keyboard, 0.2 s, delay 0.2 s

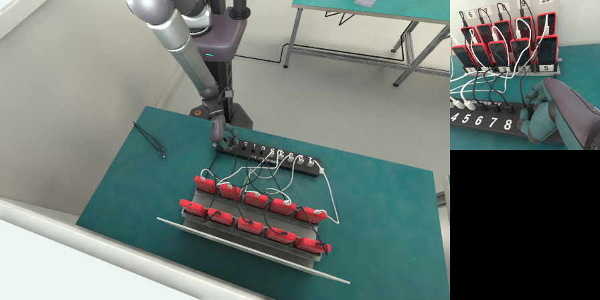R 3 708 376, 64 70 -31, -42 -2 -91, 0, tips 18 36 106, 19 54 108, 7 45 63, -10 43 56, -22 42 51. Base. Camera 754, -5 89 45, 100 6 0

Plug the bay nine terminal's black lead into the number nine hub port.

> f2 i1 j1
